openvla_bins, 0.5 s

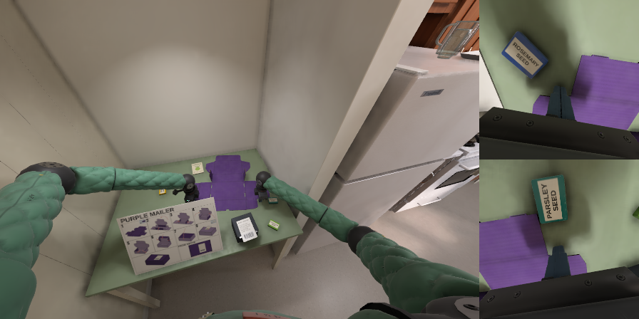R 135 265 1045, 0 75 66, 13 66 -74, 0. L -292 279 1028, 0 75 67, 4 -67 75, 0. Base. Head -5 41. Camera 914, 0 -75 -67

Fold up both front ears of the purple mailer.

124 133 132 128 128 128 0 132 133 133 128 128 128 12 128 128 128 128 128
